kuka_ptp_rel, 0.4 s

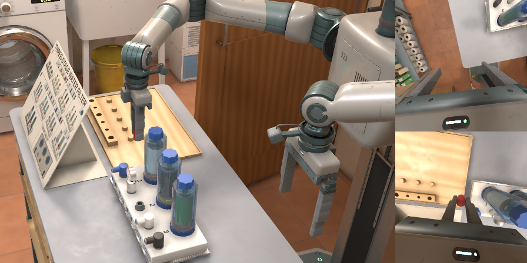R joints 93 40 -99 90 -87 83 47, 661 -252 125, -1 1 -100, -5 100 1, 27. L joints -24 130 28 122 -59 70 -136, 467 352 307, 0 0 -100, 0 -100 0, 128. Torso joints 758. Base. Camera 1021 1113 1110, -31 -76 -57, -94 34 6

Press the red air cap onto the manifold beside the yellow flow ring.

R: PTP_REL {A1 1.33, A2 -12.86, A3 1.64, A4 -11.73, A5 2.41, A6 2.62, A7 1.07}
R: GRIP(0.4)
L: PTP_REL {A1 -0.18, A2 -0.08, A3 -0.16, A4 0.34, A5 -0.38, A6 -0.38, A7 0.28}
SET_torso({t1 3.5})
